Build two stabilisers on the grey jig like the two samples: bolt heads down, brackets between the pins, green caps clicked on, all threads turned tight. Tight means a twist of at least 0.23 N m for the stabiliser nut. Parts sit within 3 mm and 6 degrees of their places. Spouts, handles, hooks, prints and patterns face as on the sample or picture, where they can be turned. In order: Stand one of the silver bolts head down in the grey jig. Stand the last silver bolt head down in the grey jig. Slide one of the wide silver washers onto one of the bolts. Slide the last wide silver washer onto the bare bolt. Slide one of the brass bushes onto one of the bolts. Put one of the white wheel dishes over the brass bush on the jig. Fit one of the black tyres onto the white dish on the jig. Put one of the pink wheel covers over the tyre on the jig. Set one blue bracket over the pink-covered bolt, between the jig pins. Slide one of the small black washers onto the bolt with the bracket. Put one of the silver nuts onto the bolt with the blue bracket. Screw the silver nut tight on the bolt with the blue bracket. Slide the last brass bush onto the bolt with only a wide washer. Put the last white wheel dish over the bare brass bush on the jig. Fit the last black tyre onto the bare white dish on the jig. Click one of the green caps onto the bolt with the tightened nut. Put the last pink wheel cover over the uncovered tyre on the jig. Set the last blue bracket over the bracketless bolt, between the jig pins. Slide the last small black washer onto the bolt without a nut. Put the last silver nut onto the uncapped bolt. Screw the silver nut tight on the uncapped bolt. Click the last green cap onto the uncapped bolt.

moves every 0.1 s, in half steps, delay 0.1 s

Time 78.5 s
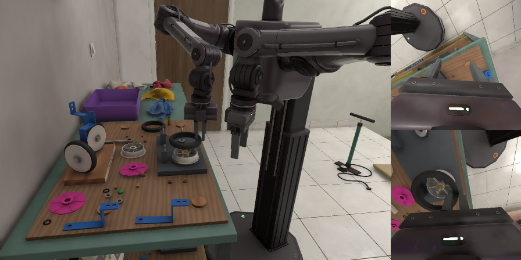C524 R508606466500600500600500499013e476507525 L535590418500600500457500410070e597509383

R502542502e502516487
R500532502e500520490
R501522504e499516494
R501518504
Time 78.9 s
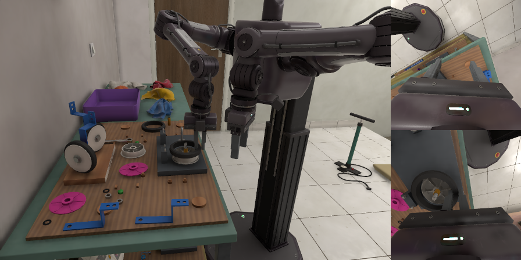C524 R508614465500600500600500499013e476511523 L535590418500600500457500410070e597509383

R503516504
R501510504
R499506504
hold
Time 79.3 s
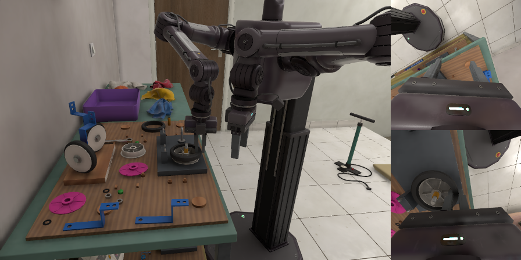C524 R508617466500600500600500499013e476513523 L535590418500600500457500410070e597509383

R500500502
hold
hold
R500498502500500500510
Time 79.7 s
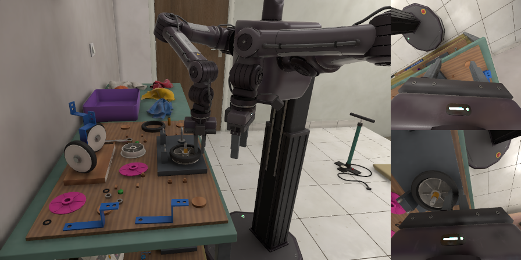C524 R508617465500600500600500499013e476513523 L535590418500600500457500410070e597509383

R500498502
hold
hold
hold
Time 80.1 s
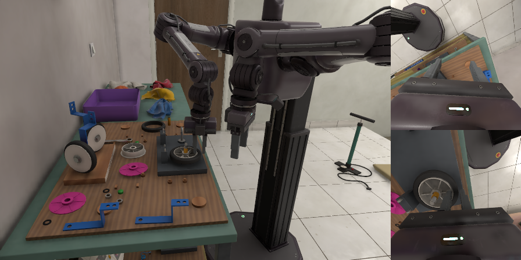C524 R508617465500600500600500499023e476513523 L535590418500600500457500410070e597509383

hold
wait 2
R501494504
R501488504
R500472502
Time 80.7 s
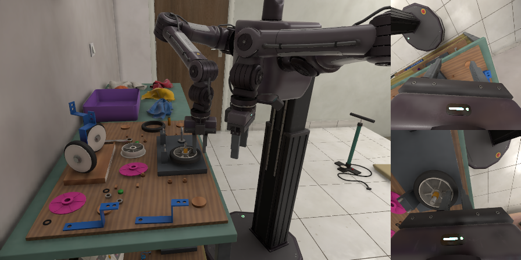C524 R508616466500600500600500499023e476513523 L535590418500600500457500410070e597509383

R500456502498500500519
R496448503
R486450501500500500500
R458462494e503474514
